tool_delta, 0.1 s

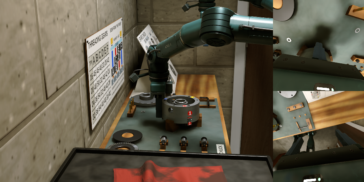R 275 261 1512, 1 100 0, 17 0 99, 110. L 66 454 1199, 0 100 0, 14 0 99, 0. Base. Camera 505, -1 30 96, 100 3 0

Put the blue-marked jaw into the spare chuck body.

R500500500 L509500489500500500500 B500500500
